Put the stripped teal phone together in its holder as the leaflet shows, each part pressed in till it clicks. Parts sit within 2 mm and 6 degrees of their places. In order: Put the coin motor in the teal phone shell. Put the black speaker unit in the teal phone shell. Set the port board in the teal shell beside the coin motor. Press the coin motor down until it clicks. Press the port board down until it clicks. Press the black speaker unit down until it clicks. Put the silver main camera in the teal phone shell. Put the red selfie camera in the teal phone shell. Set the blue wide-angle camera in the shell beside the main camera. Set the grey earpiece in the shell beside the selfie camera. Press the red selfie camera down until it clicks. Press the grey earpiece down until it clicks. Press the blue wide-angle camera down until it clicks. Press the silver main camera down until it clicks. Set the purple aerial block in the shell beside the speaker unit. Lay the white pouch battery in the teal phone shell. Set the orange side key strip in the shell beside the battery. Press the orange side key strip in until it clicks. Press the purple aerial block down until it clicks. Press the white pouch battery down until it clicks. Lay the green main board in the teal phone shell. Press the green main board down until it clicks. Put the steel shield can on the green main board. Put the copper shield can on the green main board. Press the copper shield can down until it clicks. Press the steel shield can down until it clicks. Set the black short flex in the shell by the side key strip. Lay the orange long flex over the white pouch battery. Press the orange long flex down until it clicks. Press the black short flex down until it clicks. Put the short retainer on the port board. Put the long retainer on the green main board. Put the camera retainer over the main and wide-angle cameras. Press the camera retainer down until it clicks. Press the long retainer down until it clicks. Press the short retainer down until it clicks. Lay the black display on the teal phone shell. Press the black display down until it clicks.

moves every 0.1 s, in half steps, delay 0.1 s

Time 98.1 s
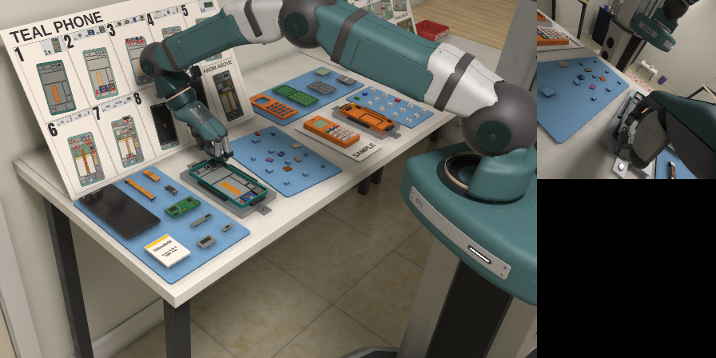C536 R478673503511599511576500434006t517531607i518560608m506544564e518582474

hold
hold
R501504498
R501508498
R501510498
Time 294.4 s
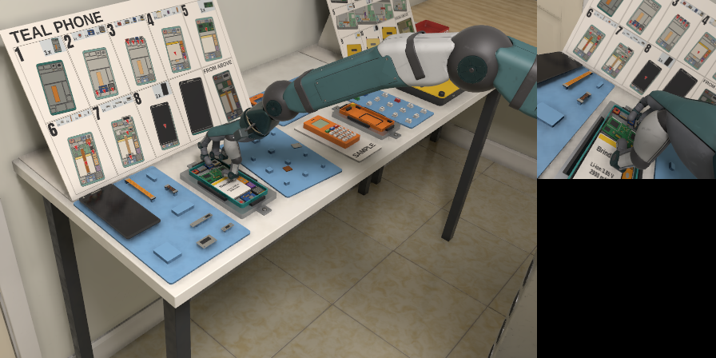C536 R480674493483597484430500571023t516521607i516574608m506544566e580584446

R520456504i500499500m500500506
R523458503498502499500m500499505
R517472501
R506488499m500500502
R500498500500500500500
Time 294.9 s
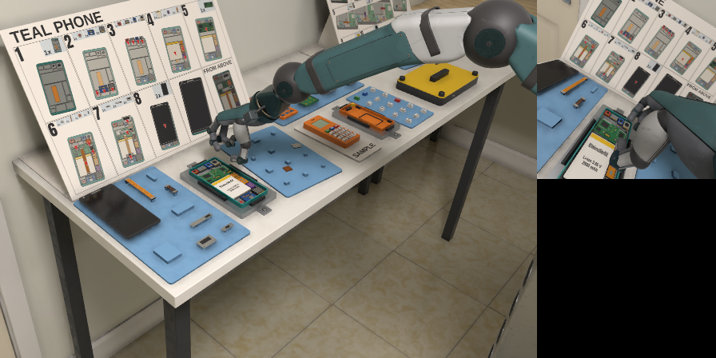C536 R484665494483597484431500572022t517521607i517573608m506543574e583573446

hold
hold
hold
Rt513507503i500507503m500500505
Rt537525501i501528509m499511532
Rt548545490i505553501m497554551
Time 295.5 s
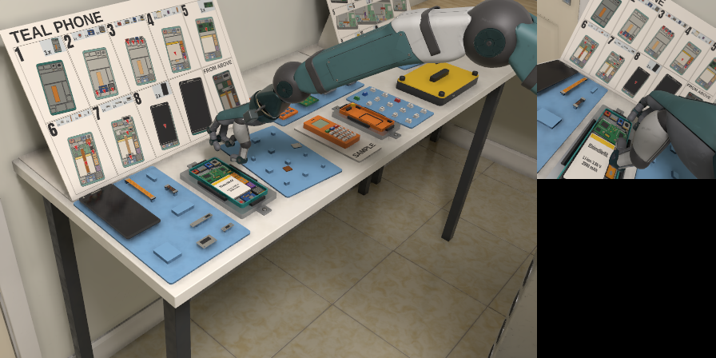C536 R484665494483597484431500572022t519522607i516574609m506544575e584573446

Rt538559475i507555490m498597529
Rt509560466i508536486m500598495
Rt490543473i506518488
Rt486523485i504507494m501512492
Rt492505499i502500501m500494505
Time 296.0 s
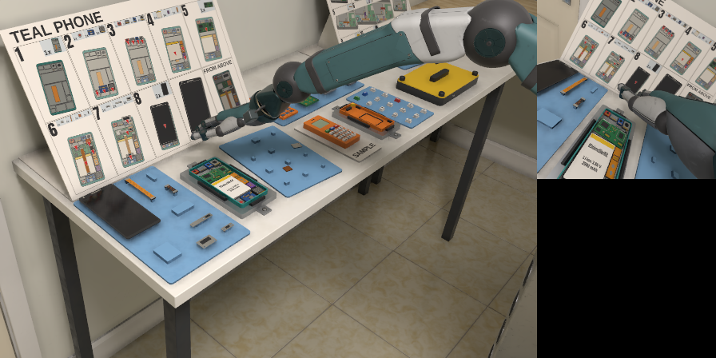C536 R484665494483597484431500572032t566595578i525637603m504648608e583573446

Rt495493510i502489510m500445521
Rt490485516i502477518m500403494
Rt481480516i502475517m501405454
Rt477484510i501482510m504446439
Rt484490506i500490505
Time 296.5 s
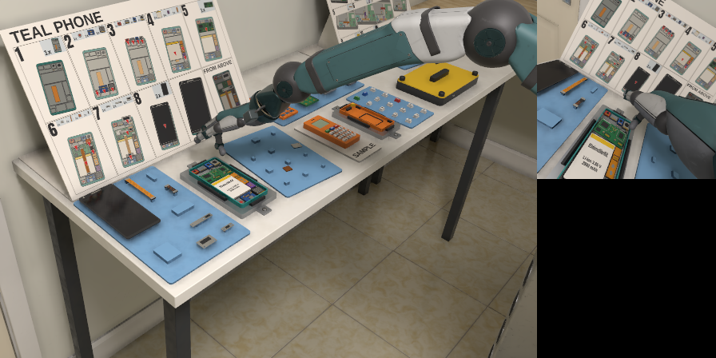C536 R484665494483597484431500572000t548589590i528620617m504552607e583573446

Rt493496501m499500486
Rt499497501i500498501m500501495
R501500498500498500500t500498500
R511502493508490499500
R523506488515482497500
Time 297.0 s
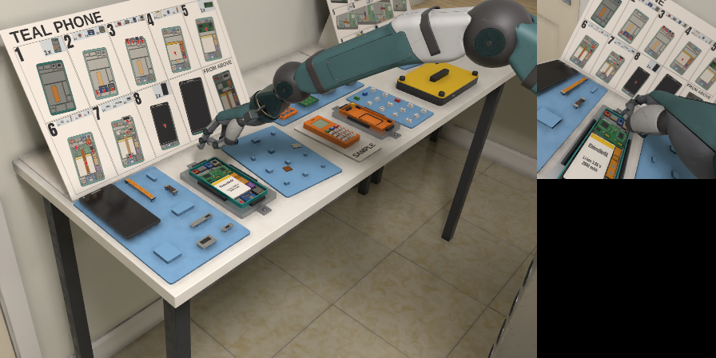C536 R484665494483597484431500572000t533579595i528610622m506541564e584573446

R531506484521478497500
R534508484521476497500
R534508481522476495500
R532512483521476497500
R524520486517482496500
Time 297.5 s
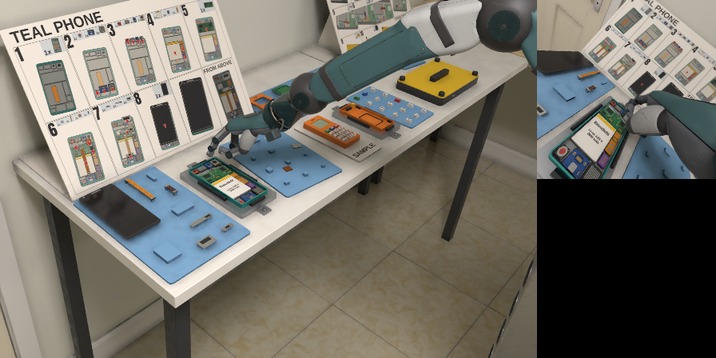C536 R492667490488599498418491557000t533578595i528610622m506541564e586566444

R516528490511488496500
R508530494506494499500
R503526497
R500518500500500500500
R500514500
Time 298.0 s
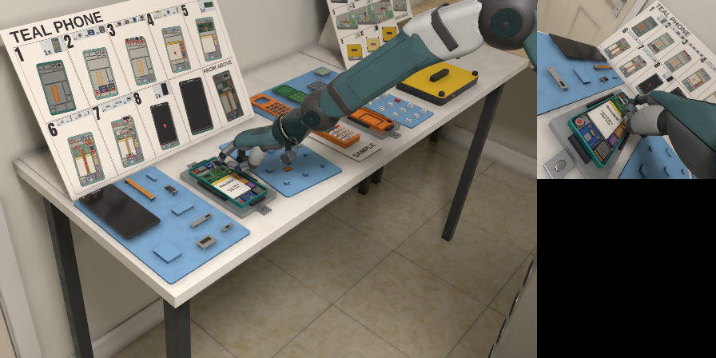C536 R495673488489599506413487547000t533578595i528610622m506541564e586566444

R501516498
R504522498
R504524498
R505528497
R505532497
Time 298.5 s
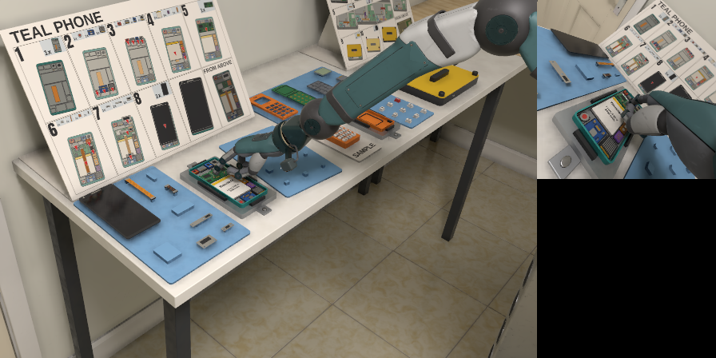C536 R496676488488599506413486547000t533578595i529613620m506541564e585568444

R507536498i501495502
R506536499
R504538501
hold
R503532503
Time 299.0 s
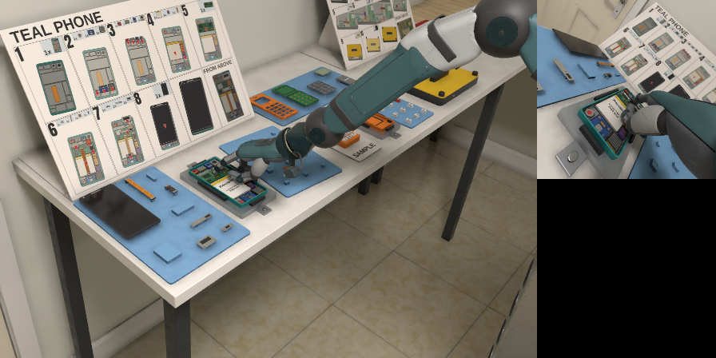C536 R496678488484598508414482547000t533578595i528618618m506541564e585569444

R500518503i502489504
R498504506i502488505
R495492506i502487505
R496482505i501488505
R497478503i500488504
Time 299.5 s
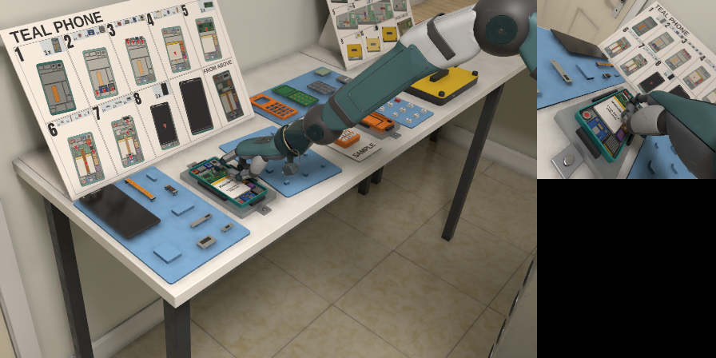C536 R496677488485599507414484548000t533578595i529613620m506541564e585568444

R499474502i500490503
R500480500i499498501
Ri499506498
Ri499508498
Ri500506498
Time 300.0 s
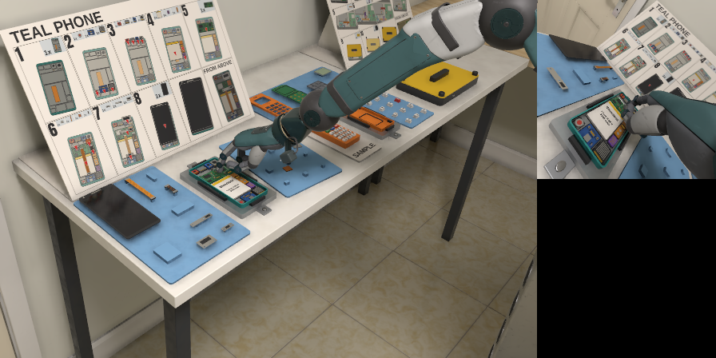C536 R495672488489599506413487547000t533578595i529603624m506541564e586565443

R500498500i500503499
R495488503
R486476507
R484470510
R485472509
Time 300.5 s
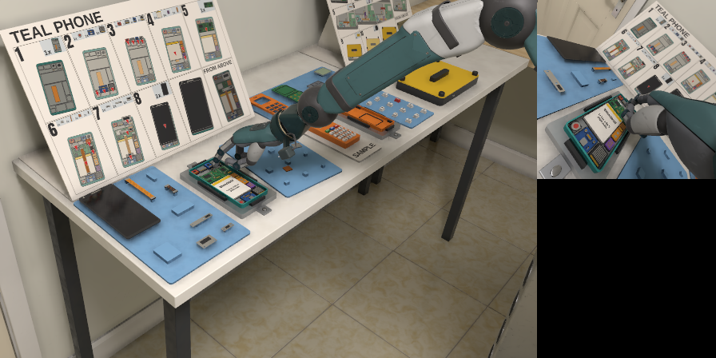C536 R494670489489599506413488547000t533578595i529609621m506541564e586565443

R491482505
hold
hold
hold
R508510496
R514522493
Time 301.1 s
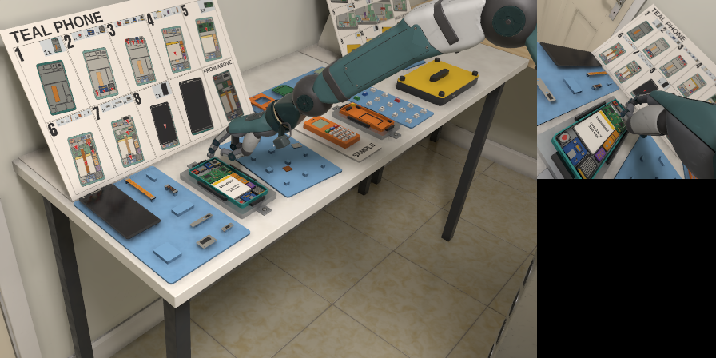C536 R492666490489599506413488547000t533578595i529609621m506541564e586564443

R516530493
R514530493
R509526495
R505520497
R503516497
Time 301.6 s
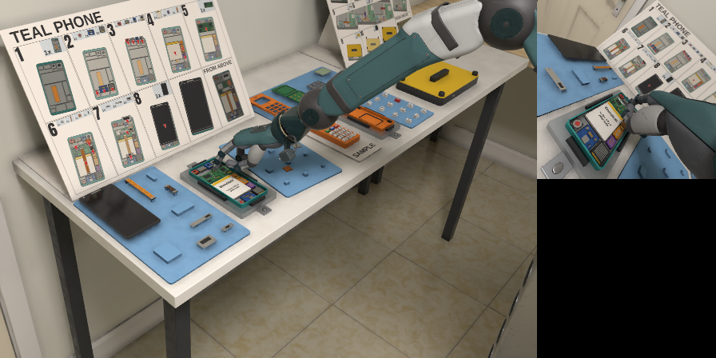C536 R495673489489599506413488547000t533578595i529609621m506541564e586566444

R501512498
hold
R500502500
R501510498
R505522497
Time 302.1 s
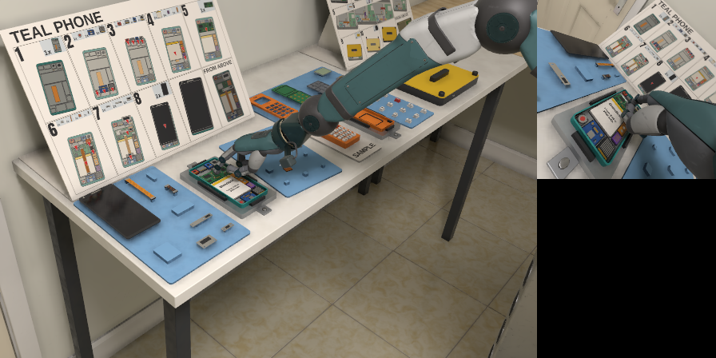C536 R496675488489599506413488547000t533578595i529609621m506541564e585567444

R508528496
R509532495
R508536496
R507540498i500495502
R508542499i500491504
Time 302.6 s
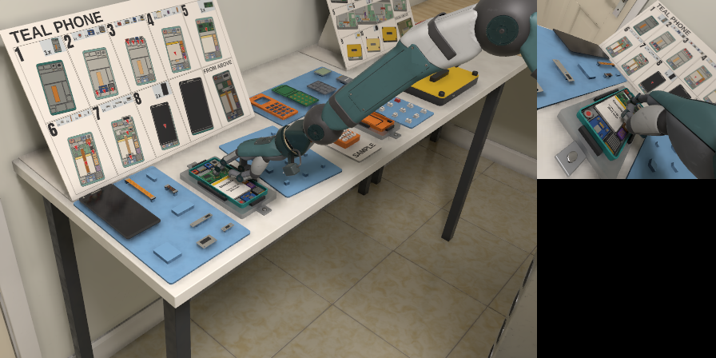C536 R496678487485599507414484547000t533578595i529617618m506541564e585568444

R508542499i500488505
Ri500485507
R504534501i500483507
R499520504i501481508
R495504506i501480508
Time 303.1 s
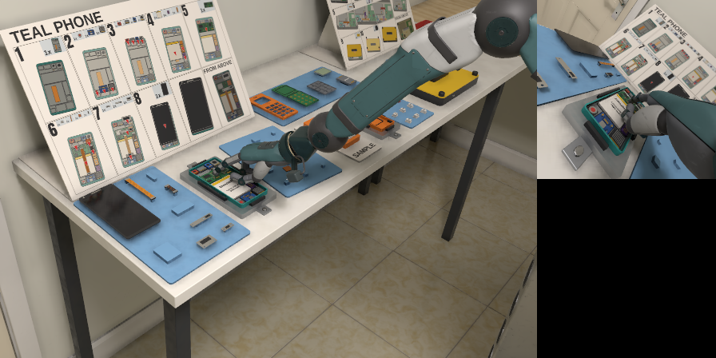C536 R497679487482598509414480547000t533578595i528621616m506541564e585569444

R492492509i501480508
R494484508i501482506
R496478505i500485505
R500476500
R502482501i499492502
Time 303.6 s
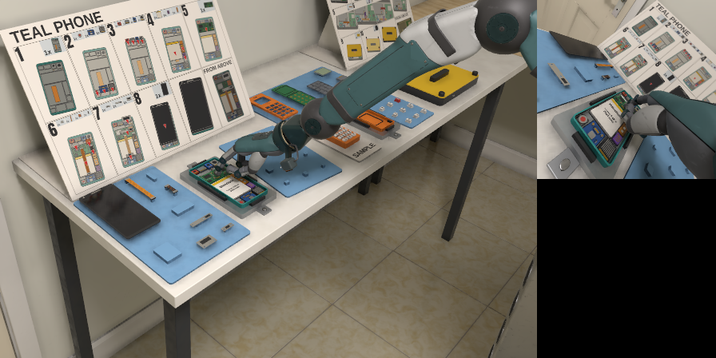C536 R495675488487599506413486548000t533578595i530603624m506541564e585567444

Ri500505499
R500498500i500509498
Ri500510497
R500498500i500507497
R493488505
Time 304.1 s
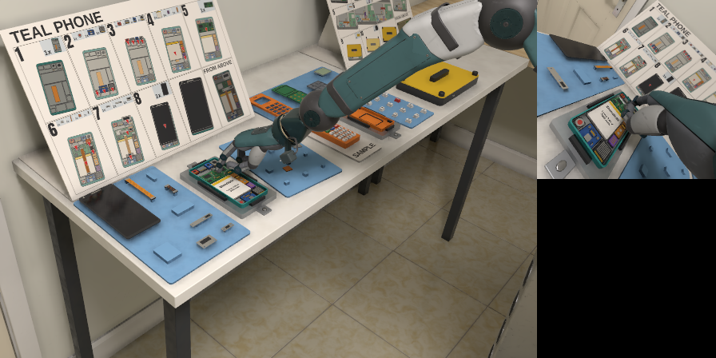C536 R495673488489599506413488547000t533578595i529605623m506541564e586565443

R486476507i500503499
R484470507
R485470506
R491482505
hold
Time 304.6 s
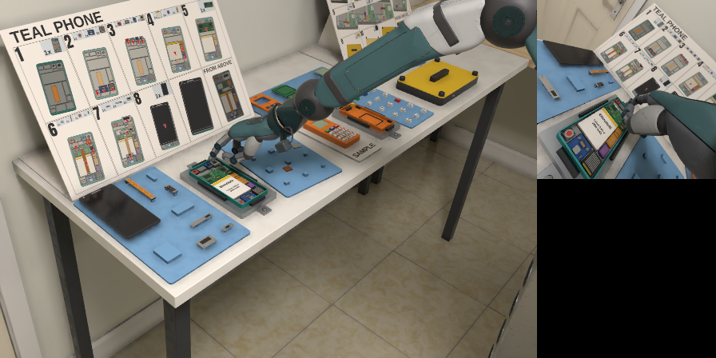C536 R493667490489599506413488547000t533578595i529610621m506541564e586564443

hold
R500500500
R501502498
R505510497
R512522495
R515528494
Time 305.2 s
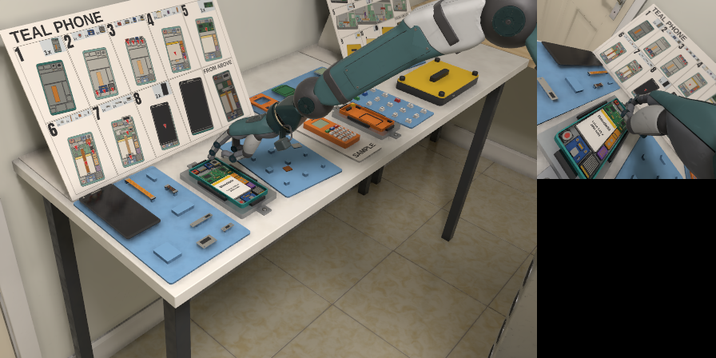C536 R493668490489599506413488547000t533578595i529610621m506541564e586564443

R515530494
R509524495
R505520497
R503516497
R501512498
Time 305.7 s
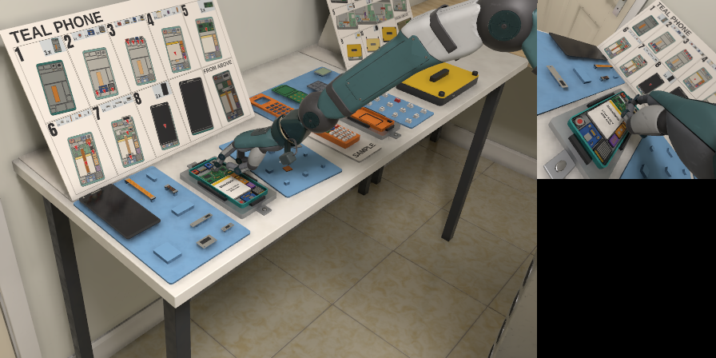C536 R495674488489599506413488547000t533578595i529610621m506541564e586566444

hold
R500504500
R500512500
R501524498
R504530498
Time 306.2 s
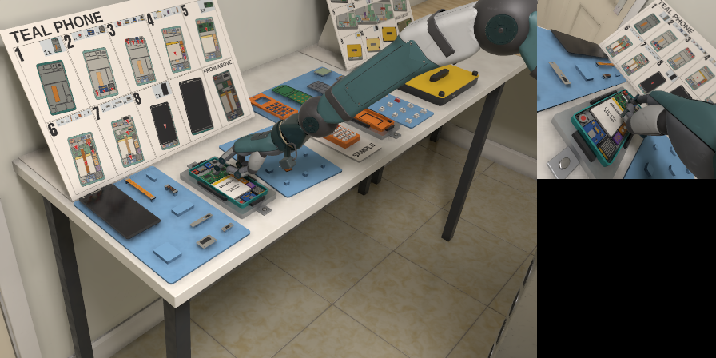C536 R495676488489599506413487547000t533578595i529611621m506541564e585568444

R504538498
R504542498i500496501
R506546499
R504548501i500494503
R503550503i501492504
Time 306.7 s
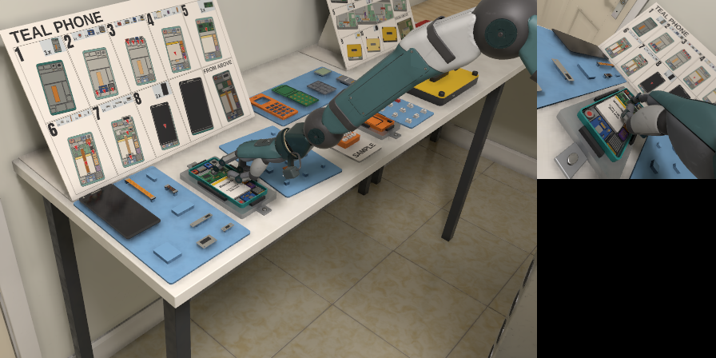C536 R496679488483598508414481547000t533578595i528618617m506541564e584569444

Ri501490505
R502540504i502488506
R501524506i502486506
R498506506i502484507
R494492508i502484507
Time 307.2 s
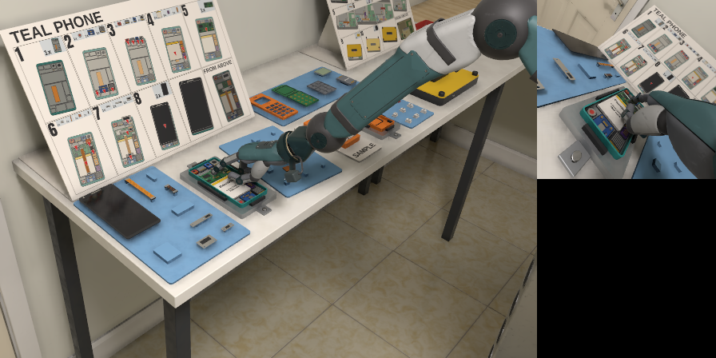C536 R496679487482598509414480548000t533578595i528618617m506541564e584569444

R498480506i502485506
R500476503i501484505
R502474501i500487504
R502480501i499492502
Ri499505499
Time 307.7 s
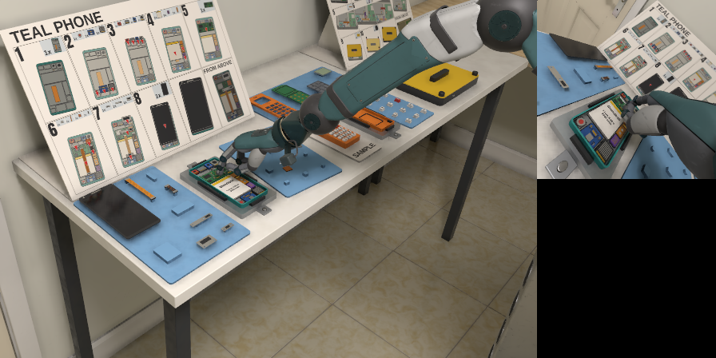C536 R495673488488599506413487547000t533578595i530598625m506541564e586566443

Ri499509497
Ri499510497
R497498500i500507498
R493488502i500504499
R488478505
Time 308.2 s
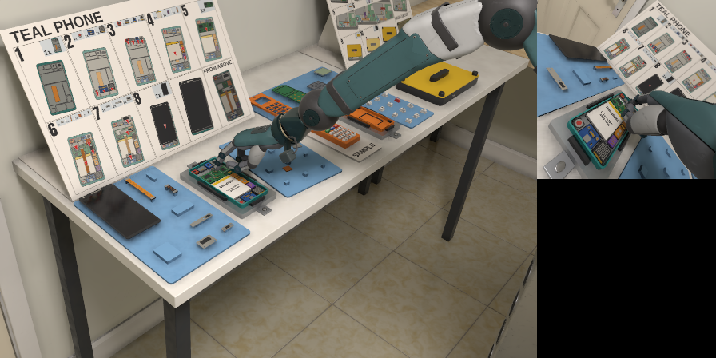C536 R495672488489599506413488547000t533578595i529609622m506541564e586565443

R485470509
R485470509
R491482505
R496492502
hold
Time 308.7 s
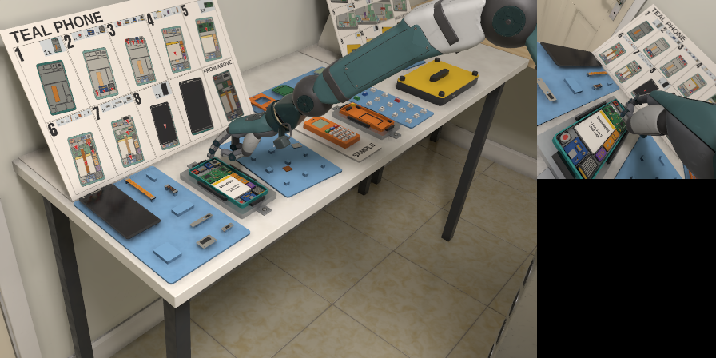C536 R492666490489599506413488547000t533578595i529610622m506541564e586564443

hold
R505512497
R512524495
R516530493
R515528494
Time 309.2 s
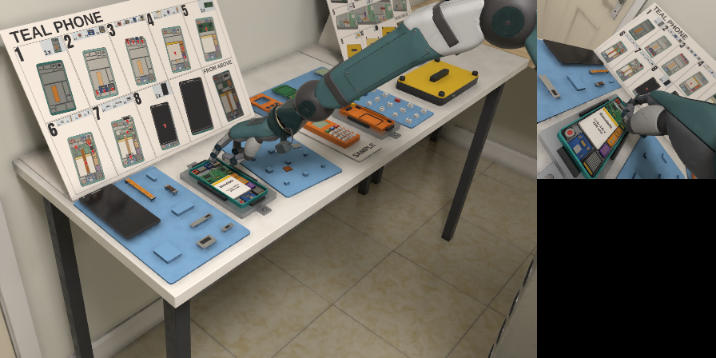C536 R493669489489599506413488547000t533578595i529610622m506541564e586565443

R509526495
R505520497
R503516497
R501512498
hold
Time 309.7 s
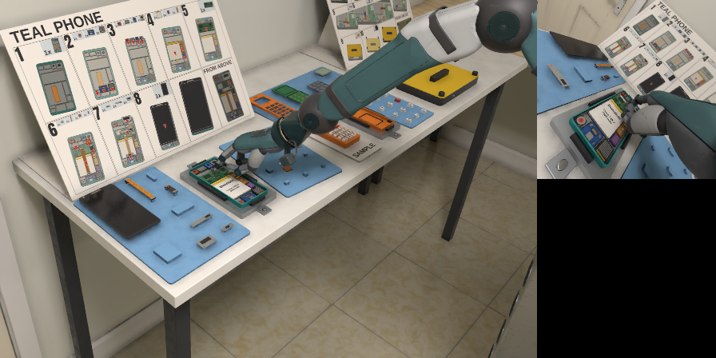C536 R495675488489599506413488547000t533578595i529610622m506541564e585566444

R500504500
R501512498
R504522498
R505530497
R508538496
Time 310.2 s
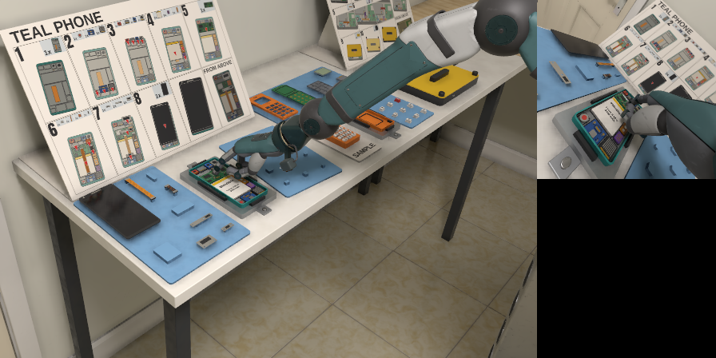C536 R495676488488599506413486547000t533578595i529612620m506541564e585568444

R508542496
R507546498
R506548499i501493503
R507548501i501491504
Ri502488505
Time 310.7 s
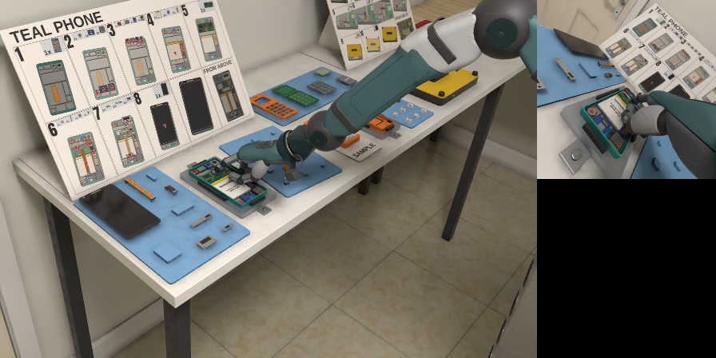C536 R496679487482598509414480547000t533578595i528621616m506541564e584569444

R502538504i502486507
R498522506i502483508
R495504506i501481508
R492490509i502481508
R494480508i501483506
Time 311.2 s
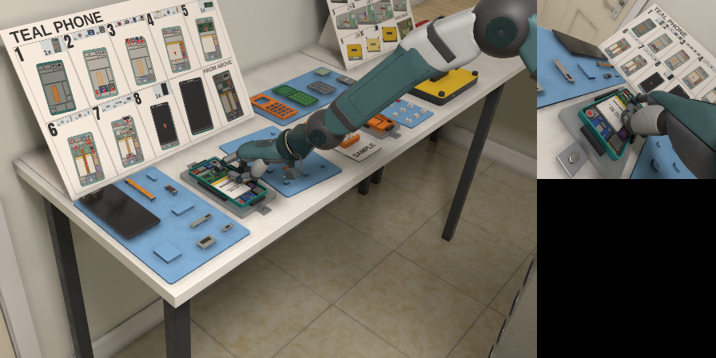C536 R496678488483598508414482548000t533578595i529616619m506541564e585569444

R497474503i501484505
R500474500i499486504
R500480500i499491502
Ri499507499
Ri499511497
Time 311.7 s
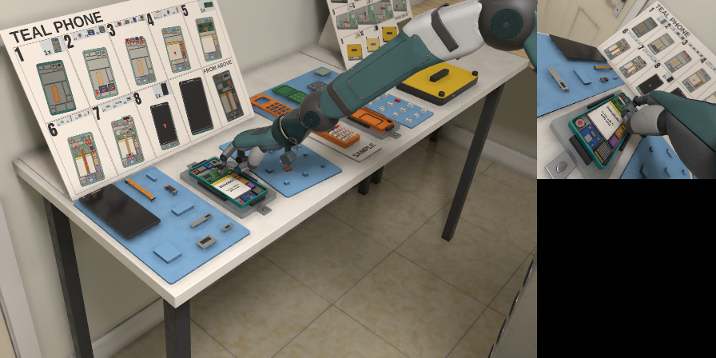C536 R495673488489599506413487547000t533578595i529596625m506541564e586565443

Ri500511497
R500498500i500506498
R495488503
R486476507
R485470509
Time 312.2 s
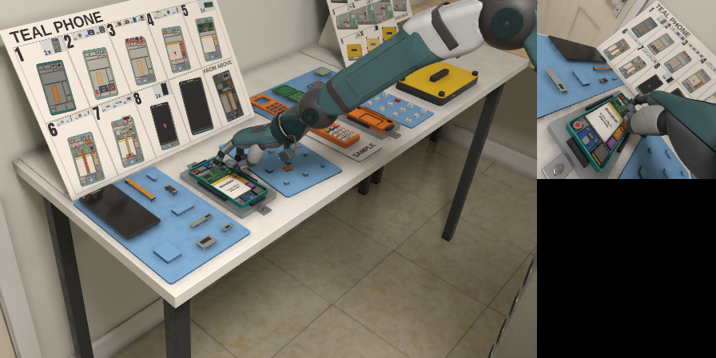C536 R494671489489599506413488547000t533578595i529609622m506541564e586565443

R485472509
R491482505
hold
hold
hold
R514508499502500501500
